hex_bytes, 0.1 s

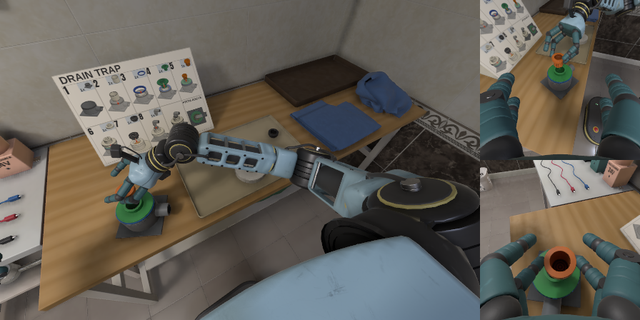R -301 432 253, -81 56 -17, -21 0 98, 58, tips 18 -37 131, 19 37 131, -19 29 133, -19 -28 133. L -429 340 102, 60 47 65, 73 0 -68, 112, tips 19 66 131, 19 -66 131, -19 -66 131, -19 66 131. Base. Head -32 52. Camera 1389, 0 78 62, 100 0 0

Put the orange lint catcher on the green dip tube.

8008008008008008007A2800800800800800800800800800800800800800800800800800800000800800800800800800800800800800800800800800800800800
